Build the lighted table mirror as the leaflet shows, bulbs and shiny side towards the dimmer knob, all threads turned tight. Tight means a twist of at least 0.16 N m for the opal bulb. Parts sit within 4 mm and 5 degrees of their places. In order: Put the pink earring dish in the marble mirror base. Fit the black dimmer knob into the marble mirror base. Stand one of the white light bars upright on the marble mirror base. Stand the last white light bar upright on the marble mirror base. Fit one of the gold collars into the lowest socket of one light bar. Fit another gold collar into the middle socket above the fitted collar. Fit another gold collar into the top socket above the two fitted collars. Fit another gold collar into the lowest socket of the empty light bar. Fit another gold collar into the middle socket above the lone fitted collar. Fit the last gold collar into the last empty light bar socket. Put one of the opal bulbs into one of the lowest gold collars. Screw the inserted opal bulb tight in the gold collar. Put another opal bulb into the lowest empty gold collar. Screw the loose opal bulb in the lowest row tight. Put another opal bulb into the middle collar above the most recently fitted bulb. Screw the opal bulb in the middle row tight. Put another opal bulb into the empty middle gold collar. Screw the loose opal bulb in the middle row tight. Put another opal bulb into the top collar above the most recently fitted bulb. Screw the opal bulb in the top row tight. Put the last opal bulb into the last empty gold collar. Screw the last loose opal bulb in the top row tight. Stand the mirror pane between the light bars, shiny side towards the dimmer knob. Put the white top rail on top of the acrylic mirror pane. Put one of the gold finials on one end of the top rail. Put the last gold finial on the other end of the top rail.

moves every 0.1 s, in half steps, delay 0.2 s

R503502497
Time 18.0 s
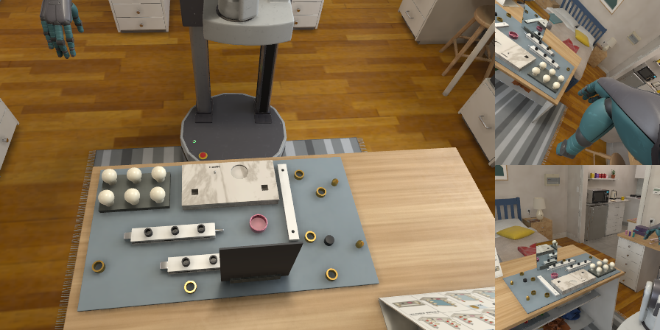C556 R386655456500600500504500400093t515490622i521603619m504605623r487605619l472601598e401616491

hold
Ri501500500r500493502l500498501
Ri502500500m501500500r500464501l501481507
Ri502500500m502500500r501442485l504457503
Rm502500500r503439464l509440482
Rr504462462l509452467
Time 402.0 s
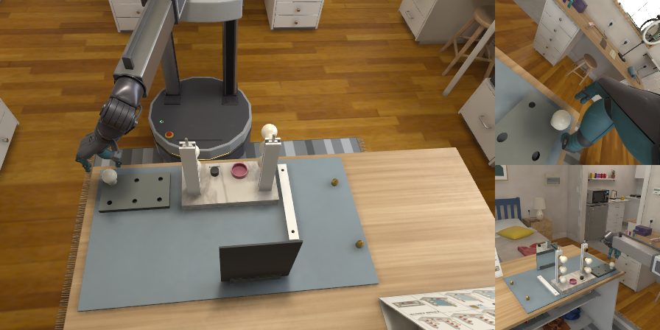C556 R402714390505600505401506490071t515504622i524590623m506590623r491531579l482532570e429667414

R500504497
R500504497
hold
Rm500499500
R500520497t500503500i500496500m500495500
R500542497t500504500
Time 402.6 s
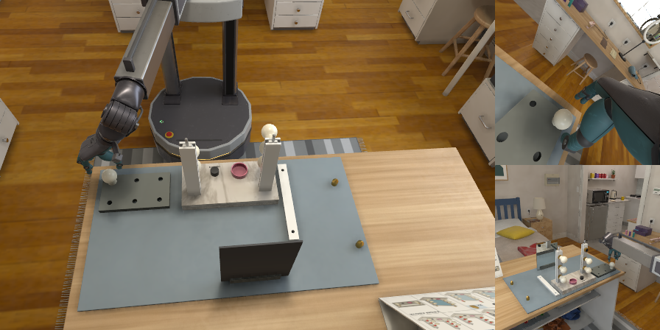C556 R403715390505600505401506490071t515504622i524590623m506590623r491531579l482532570e429667414

R500554497t500504500i500495500m500495500
R500552497t500503500i500494500m500495500
R500536497t500503500i500493500m500495500
Rt500503500i500494500m500495500
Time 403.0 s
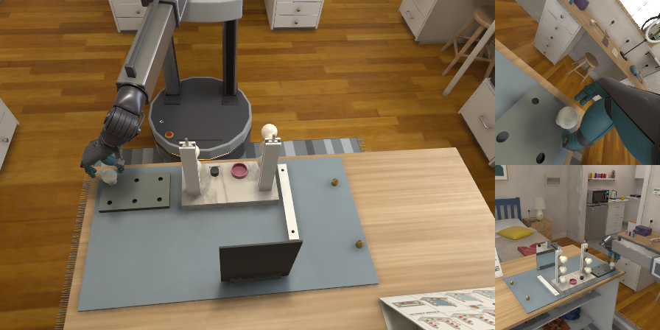C556 R403723390505600505401506490062t515508622i524585623m506585623r491531579l482532570e429675414

Rt500503500i500494500m500495500
R499502499t500503500i500494500m500495500
Rt500504500i500495500m500495500
Rt500504500i500496500m500496500
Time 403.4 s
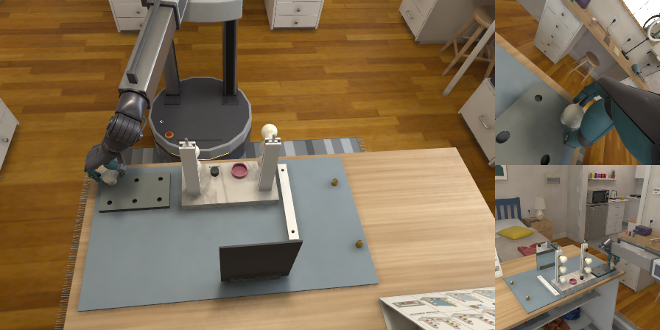C556 R403726390505600505401506490051t515512622i524577623m506578623r491531579l482532570e429677414

Rt500504500i500496500m500496500
Rt500504500i500496500m500496500
Rt500504500i500496500m500496500
Rt500499500i500501500m500496500
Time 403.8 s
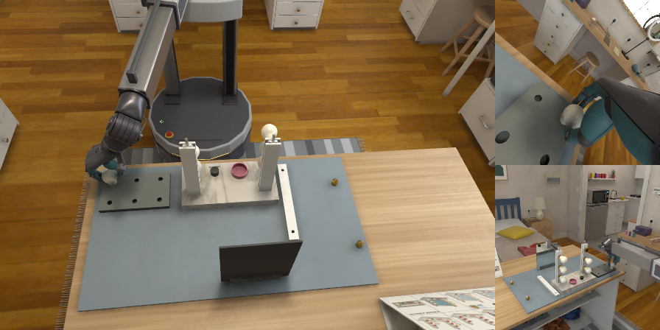C556 R403726390505600505401506490042t515516622i524572623m506573623r491531579l482532570e429677414

Rt500507499i499498500m500498500r500500499
Rt501517497i499493499m500495498r500499496l501499497
Rt502521495i499491498m500493497l502499496
Rt501516497i499492499r500499496
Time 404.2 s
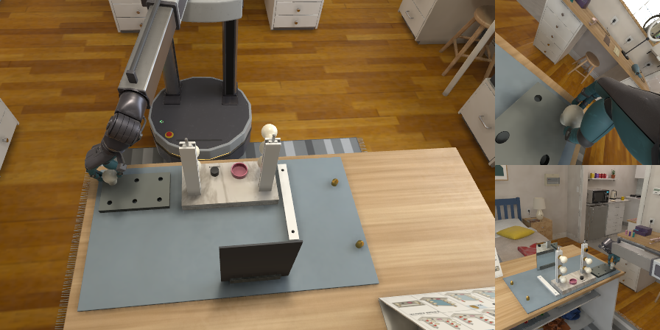C556 R403726390505600505401506490040t515517622i524571623m506571623r491531578l482532570e429677414

Rt501518496i499490498m500490497r500499496l502500496
R499490499r500499496l501499496
R499468499r500499496l501499496
R501452501495496511500t502520495r500499496l501499496
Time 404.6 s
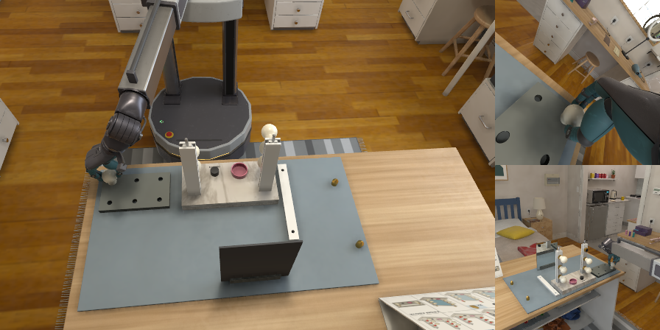C556 R403726390506600505401506490037t515518622i524570623m506571622r491530574l483531564e429676414

R506448503487490526500r500499496
R510454504480484539500t502522494i499490498m500490497r500499496l500500498
R516464504473478549500t502524494i498489498m500489497r500499496l500500498
R523468505469470553500t502525493r500500496
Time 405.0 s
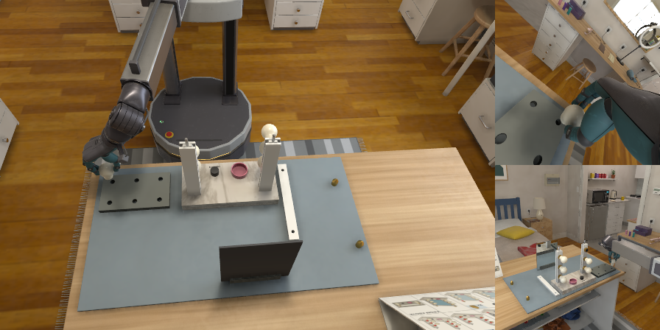C556 R403715390493600498401492485037t515518622i524569623m506570622r491529570l484530560e437670421

R531464505470464555500r500500496l500501499
R538460506472460559500t503524493l500501499
R544458506473454563500r500500497
R550462509478450564500
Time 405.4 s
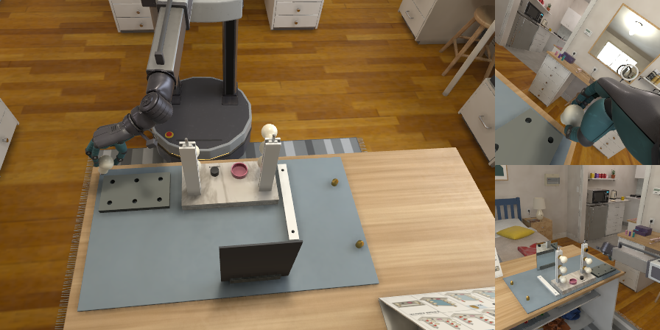C556 R407705391459587472418451470037t515518622i524570623m507570623r492528566l483531557e450679439

R551464510485448565500
R554468510490450565500
R555472511495450564500
R557478513500452564500
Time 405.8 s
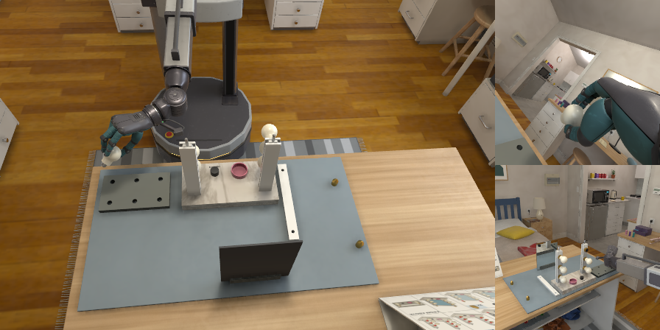C556 R417694392440556443465417457037t516519622i524570623m507570623r492528565l483531556e453690458

R558480517504456562500
R558484517507458562500
R557488518509460563500
R554494516510464565500
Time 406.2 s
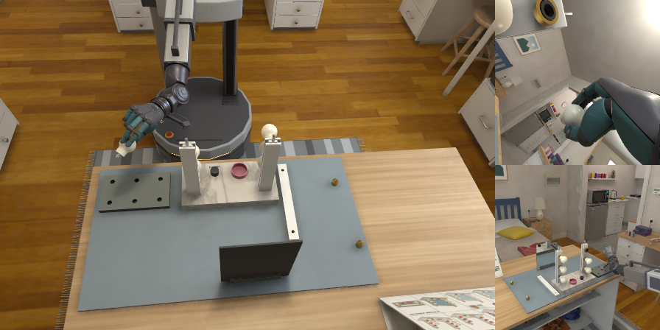C556 R430687395443528423521414453037t516519622i524570623m507570623r492528565l483531556e449693470

R548496513510468565500
R546500510509470566500
R544502509509472566500
R544502509507474568500
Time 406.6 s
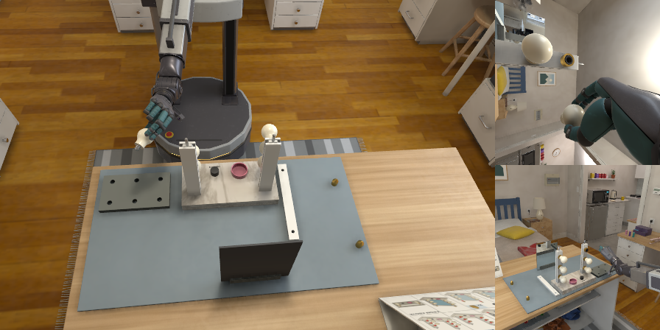C556 R442684399454509411569441459037t516519622i524570623m507570623r492528565l483531556e444690476

R543502510506474569500
R544504517507474571500
R547504526509476572500
R548506534506478572500
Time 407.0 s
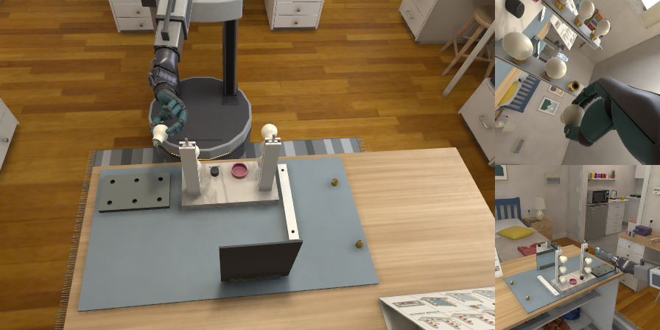C556 R453683401471493404595486472037t516519622i524570623m507570623r492528565l483531556e441684478

R545506540506478572500
R538504539507480568500
R528502535506484561500
R519504515503490544500
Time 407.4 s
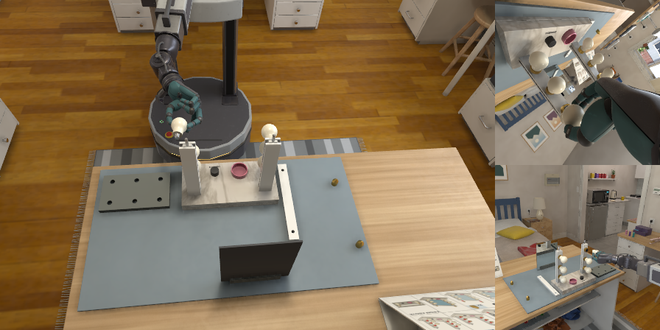C556 R464683409492487401591539488037t516519622i524570623m507570623r492528565l483531556e445674484

R510504490501494525500t501524494i499488498m499488496r500501498
R505502474502498513500
R504502473
R501504482
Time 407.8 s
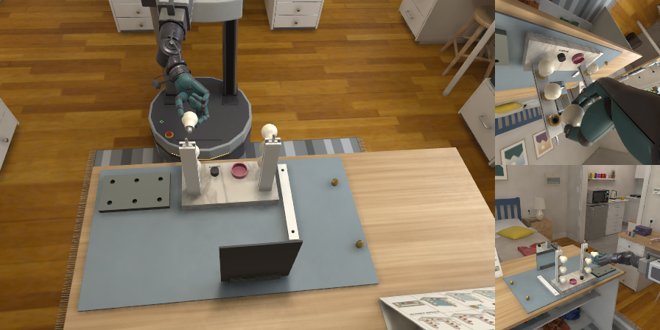C556 R468683411502488401577563494037t515519622i524570623m506570623r492529564l483531556e448670482

hold
hold
R500502483501500499500
R499502469
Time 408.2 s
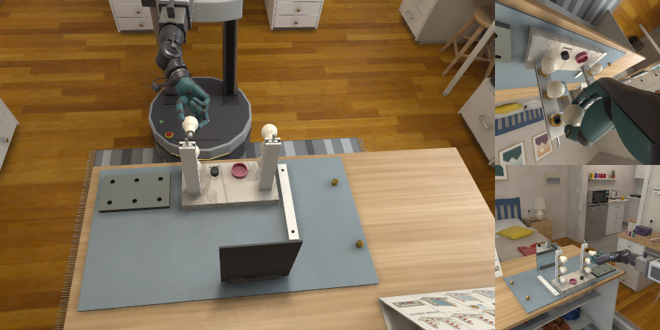C556 R468683408502489401576564494036t515519622i524570623m506570623r492529564l483531556e448669480

R499502466
R498502473501500499500
R498502479
R500502483
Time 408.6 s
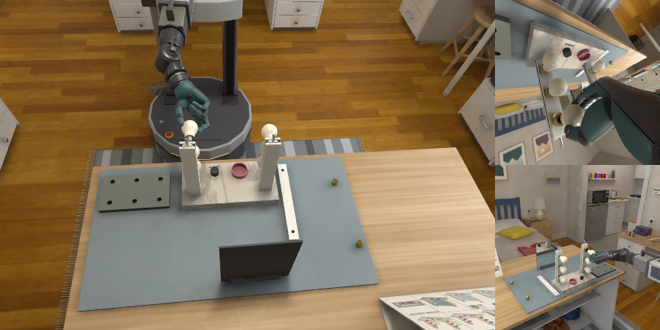C556 R469683403502489401577564495036t515519622i524570623m506570623r492529564l483531556e448669474

R501502484503500500500
R500500486504500501500
R500498486507500501500
R500498486
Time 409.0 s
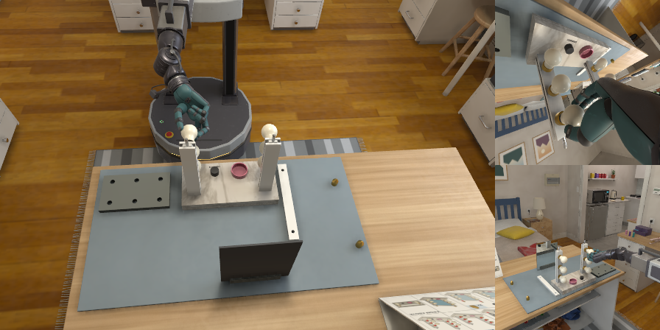C556 R469683400502491400577564496036t515519622i524570623m506570623r492529564l483531556e448668471

R500500489503500500500
hold
hold
R498502496505498480500
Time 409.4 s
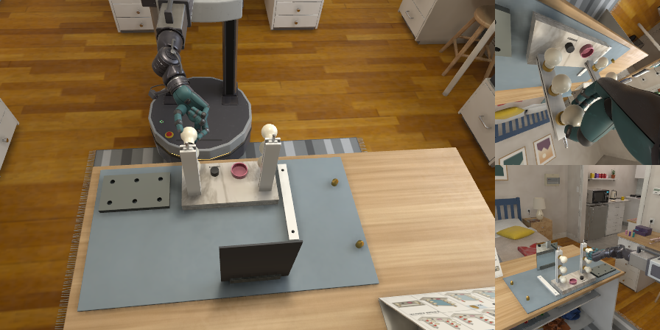C556 R469682398502494400577564498036t515519622i524569623m506570623r492529564l483531556e448667469

R500500494507496457500
R500500494507500432500
R501500496508502411500t503524493
R501500499509502398500
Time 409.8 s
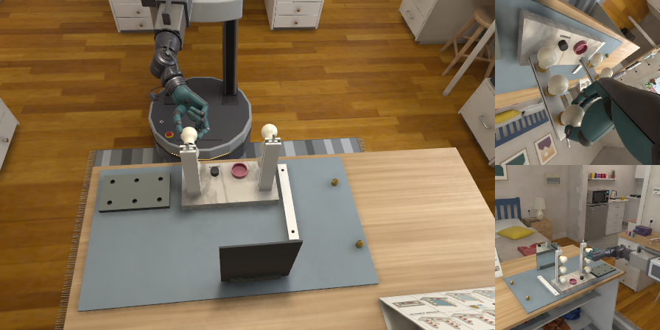C556 R469682397502497400589546501036t514519622i524569623m506570623r492529564l483531556e444670468

R499502501507504394500
R497502503506504392500
R496500502507502391500
R496502502507502391500
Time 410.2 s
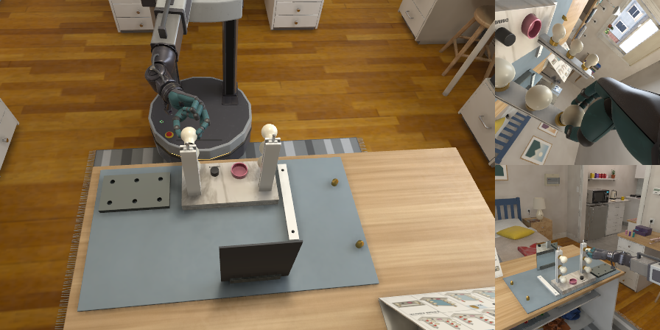C556 R469681398499503400596472498036t514519622i524569623m506570623r492529564l483531556e443685469

R496502502507502391500
R494502503506502390500t504524493
R493504502507502391500
R494504500509502392500
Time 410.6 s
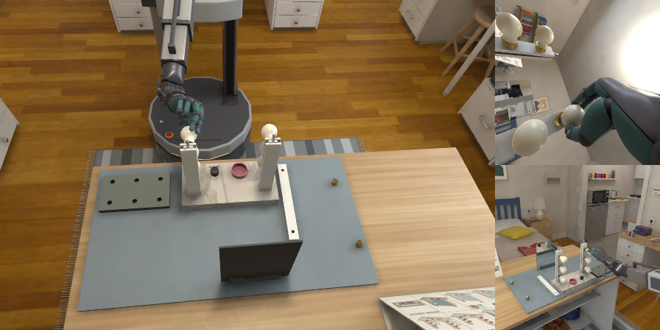C556 R469681399503509400545411494036t514518622i524569623m506570623r492529564l483531556e452698470

R496504499509502392500
R496504499510502391500
R494504497510502391500
R494504497511502392500
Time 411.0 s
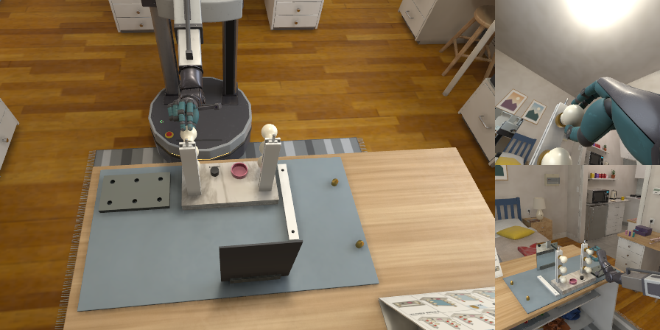C556 R468681399511510401467407487036t515519622i524569623m506570623r492529564l483531556e466699472

R497506497511502392500
R497506497511502392500
R497508497511502389500
R497508497511502392500
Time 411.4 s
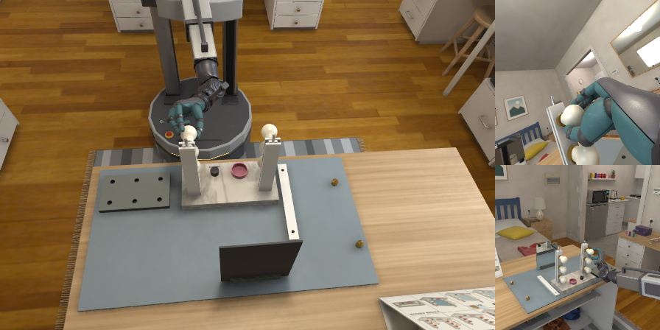C556 R467682399518507402410461481036t515519622i524569623m506570623r492529564l483531556e477688473

R500508497511500392500
R500508497513500396500
R500506497512500403500
R500504497508500422500
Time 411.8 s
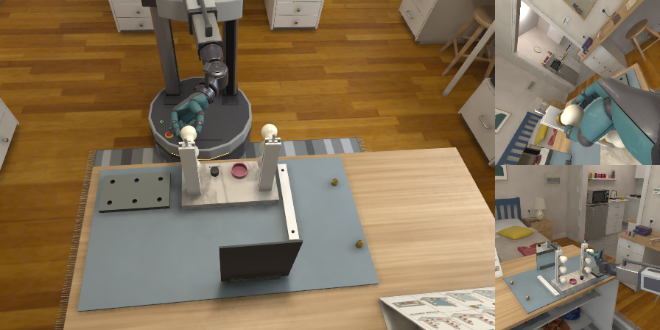C556 R467682399520499402410540481036t515519622i524569623m506570623r492529564l483531556e476674473

R500504497506500445500t505524493i498488497
R499504499505500472500
R499502499504500490500
R499502499
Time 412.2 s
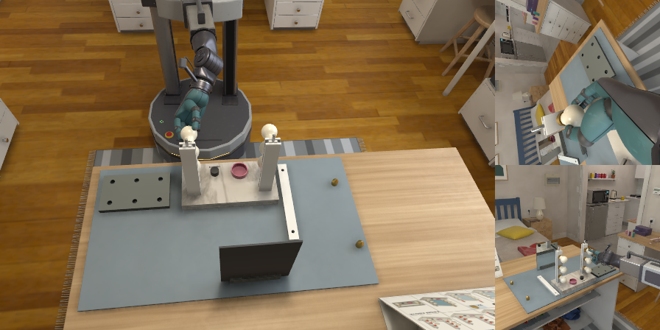C556 R468682399518494402442580484036t515519622i524570623m506570623r492529564l483531556e472667473

R499502499500500500500
hold
hold
Rt502518496i498490498m500491497r500500499
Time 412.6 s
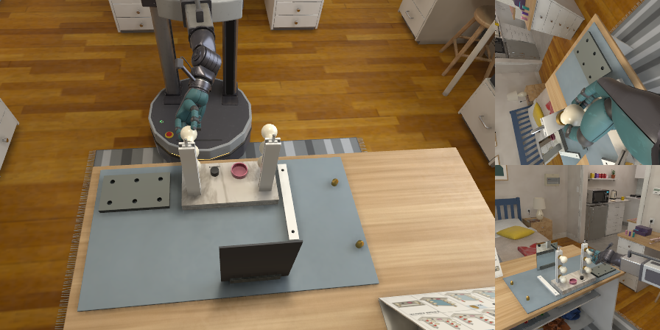C556 R468682399518494402443581484036t516519622i524570623m506570623r492529564l483531556e472667473

Rt501506499i499497499m500497499
Rt500499500i500501500m500501500r499500500
R499504499500500503500r499500500
R497502500502500521500t500499500r500500499
R497502500504502542500i500501500m500501500r500500499
R496502504499502568500t500497500i500503500m500503500
R496500510492502589500t500494500i500508500m500508500r500500503l500499504
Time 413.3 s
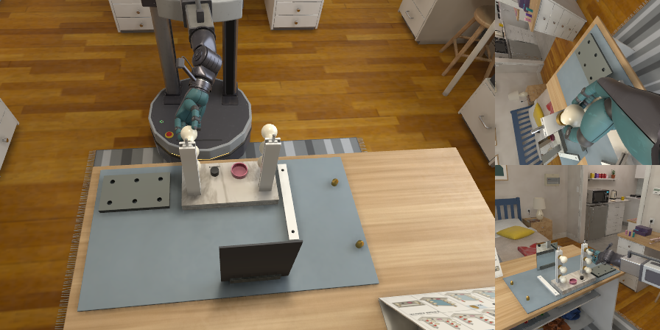C556 R468682399519497402435574485040t516517622i524572623m506573623r492529565l483531556e474668473

R498500514490500601500t499495500r500501506l500500505
R499500513489500605500t499499500m501504500l500501509
R500500508487500606500t499503500l500501506
R501500501487500606500r500501503l500500506
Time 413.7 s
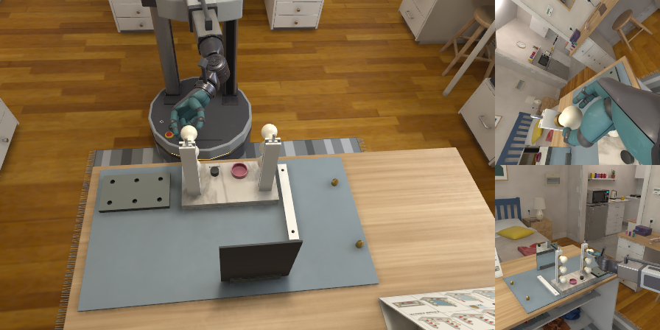C556 R467682402518505402403517483053t516512622i524579623m506580623r492529569l483531560e479681476

R501500499487500609500r499501503l500500505
R501502499487500609500r499501503
R501504499489500608500r499501503
R503504497489498608500r500501502l500501502
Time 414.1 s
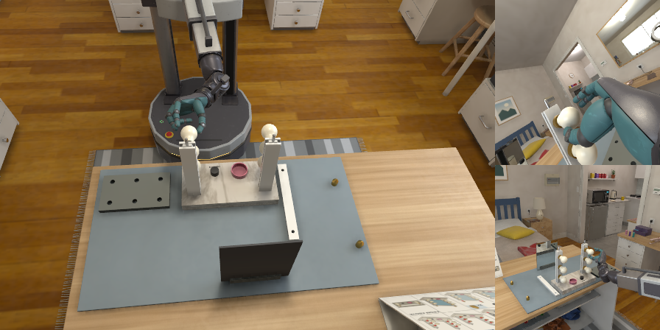C556 R467681403512508401422440486050t515515622i524580623m507580623r492531574l482531567e474695476

R503506497489498608500r500500502l500501502
R501506499489498608500
R499506499489498608500l501501502
R499506499490498606500
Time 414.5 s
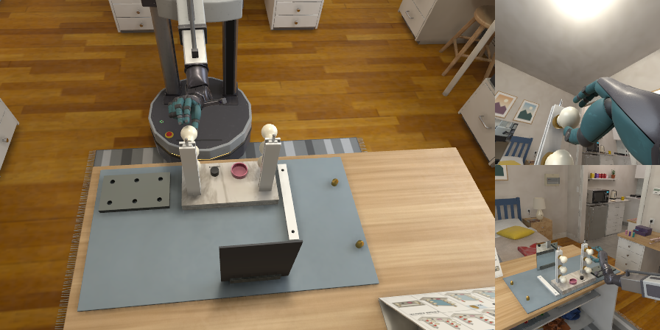C556 R468681403505507400490401493050t515515622i524580623m507580623r491532577l482532569e459701474

R500508497490500609500
R500508497489500608500
R499508499490498606500
R497508497491498608500
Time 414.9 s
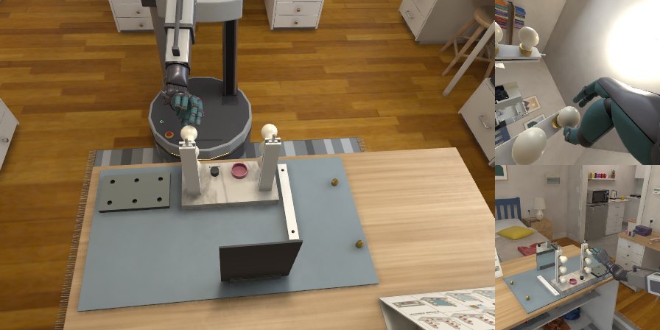C556 R468681403501501400566424500050t515515622i524580623m507580623r491531578l482532570e445695473

R496508490491500608500
R497508483491500608500
R498508482493500603500
R497506483493500598500
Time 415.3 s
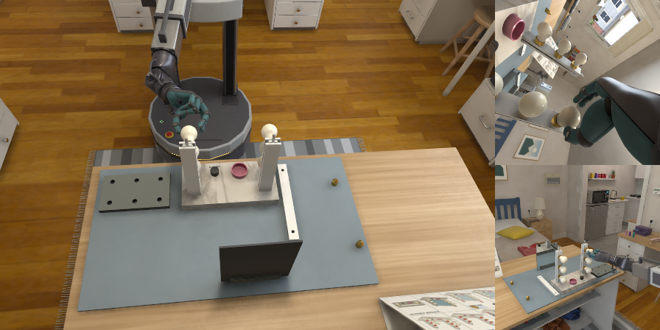C556 R468682402503494400600495503050t515515622i524580623m507580623r491531578l482532570e440680471

R497504486494500579500
R497504489497500555500
R498504493499500530500
R498504496
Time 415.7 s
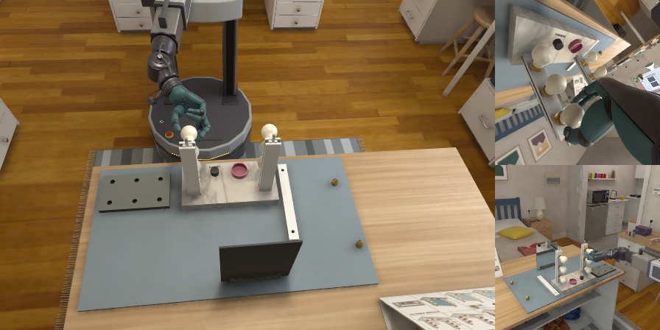C556 R468682399508491401582557501050t515515622i524580623m507580623r491531578l482532570e445669469

hold
hold
R500504500499502499500t500501500i499498500m500498500
R501506501499504499500t500504500i499495500m500495500
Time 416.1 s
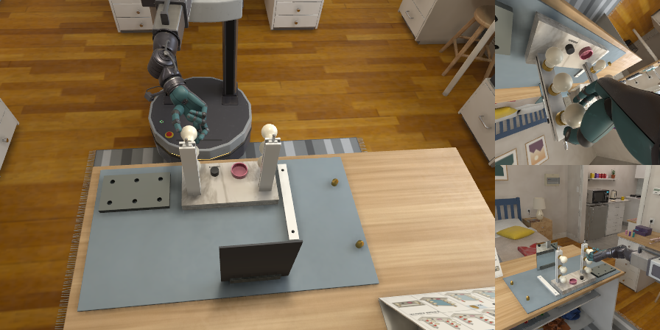C556 R468682399508492401577564501050t515515622i524580623m507580623r491531578l482532570e445668469

Rm500495500
R500504500501502499500t500499500i500495500m500495500
Ri500495500m500495500
R500504497i500495500m500495500
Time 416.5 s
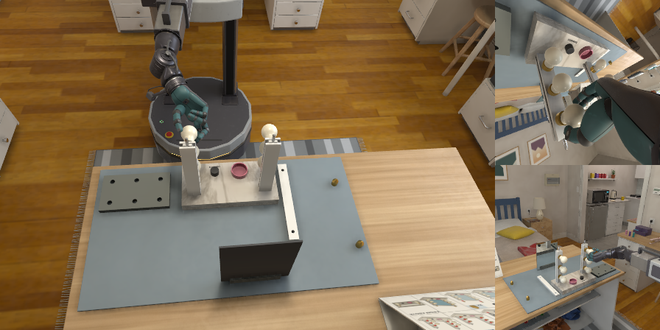C556 R468683399506491401577563499043t515516622i523575623m507575623r491531578l482532570e446668470

Ri500495500m500495500
Ri500495500m500494500
Rt500506499i500498499m500498499
R497504497500500497500t501516497i499494499m499495498r500499496l501500498
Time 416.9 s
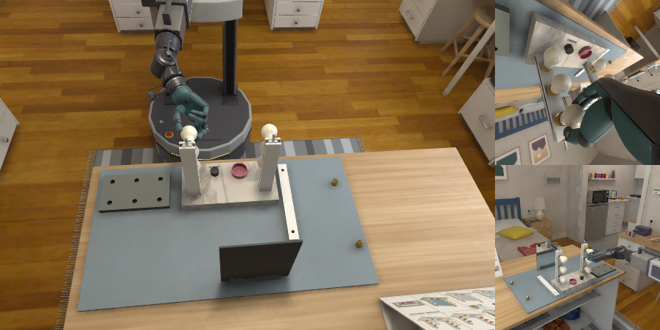C556 R469683399506491401577563499040t515514622i524570623m507570623r491531578l482532570e446669470

R497502497502500480500t502524494i499490498m499491496l501499496
R500502497505500457500t502524494i499489498m499489496r500499496l502499496
R501502499505500431500t503524494i499487497m500487495r500499496l502499496
R501502499506500412500m500487496r500499496l502500496
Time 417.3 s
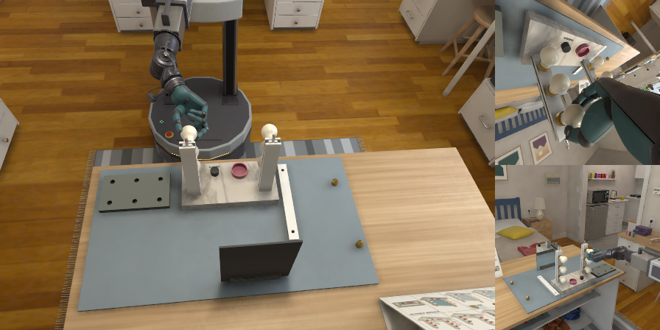C556 R468683399505492400586550500037t514517621i524569623m506569623r491531575l482531567e444671469

R500500497507500399500m500488496r500499496l501499496
R500500497507498394500i498489498r500499496l501499496
R498500496507498391500t504525494r500499496l500500496
R498500496507498391500
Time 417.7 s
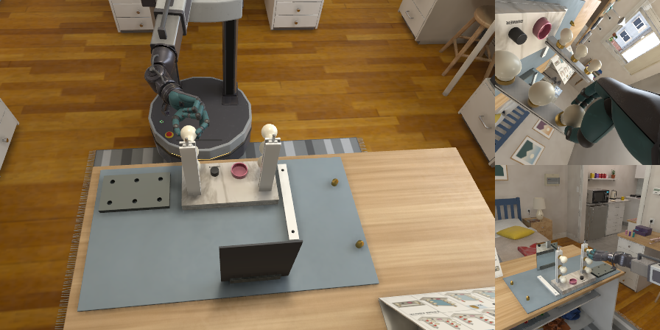C556 R469682399501497400598481501037t514517622i524568623m506569623r492529571l484530561e441685469

R497500497509500392500r500499496
R497502497509500392500r500500496l500501498
R497502497508500389500
R496504496510500391500r500500497
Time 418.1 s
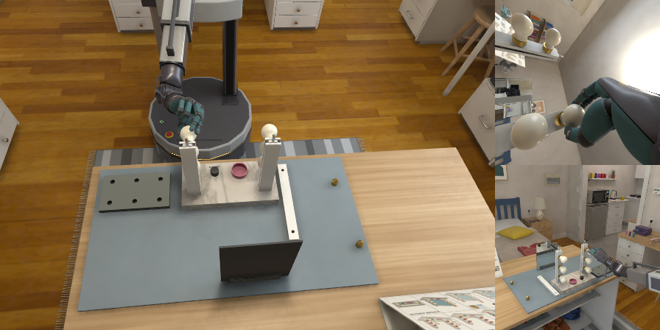C556 R468682399501503400554416498037t514517622i524569623m506569623r492528567l483531558e449698469

R496504496509500392500i498488497r500500497
R497504497510500391500
R497506497510502391500
R497506497510502391500
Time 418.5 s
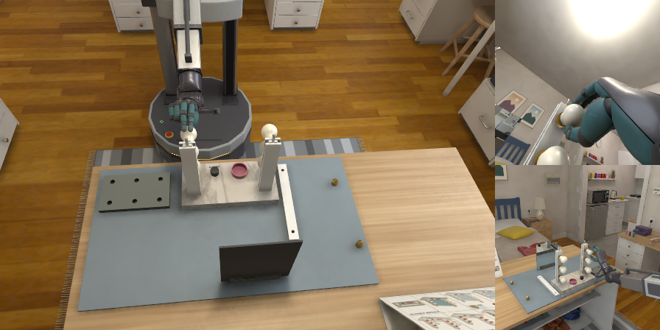C556 R468682399507508401476403491037t515517622i523569623m506569623r492529565l483531556e464701470

R497506497510502391500
R498506496511502392500
R498506496511502392500
R499508499511500392500
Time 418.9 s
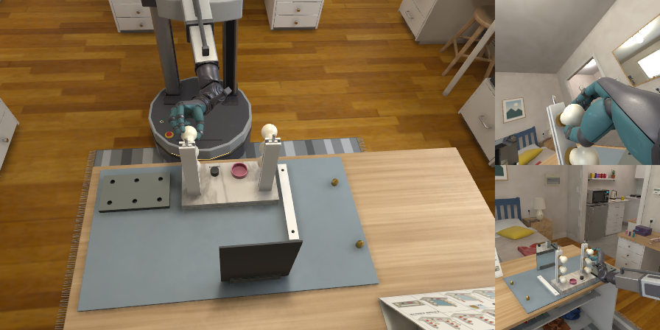C556 R467682398513507401414452485037t516517622i523569623m506569623r492529565l483531556e477692471

R499508499511500392500
R500508497511502392500
R500508497511502395500
R499506499510500402500
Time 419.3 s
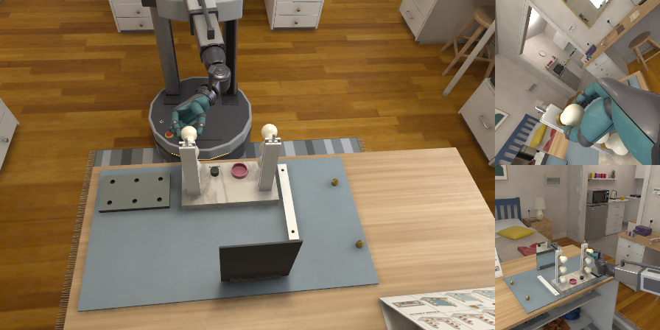C556 R468682398518502402406531484037t516517622i523569623m506569623r492529565l483531556e479677472

R499506499509500423500
R499504499508500445500
R500504497505500469500
hold
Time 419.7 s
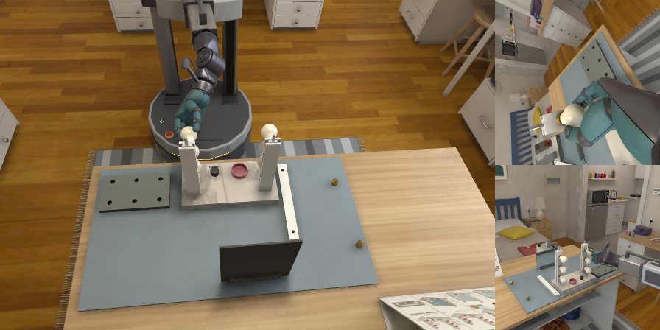C556 R468683398518497402440579487037t515517622i523569623m506569623r492529565l483531556e473667471

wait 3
Rt501512498i499494499m500494498r500500499
Rt499500500i500501500m500501500r500500499
Rt500499500r499500500
R497502500500500503500m500501500r499500500
R497502503499500521500t501500500i500501500m500501500r500500499
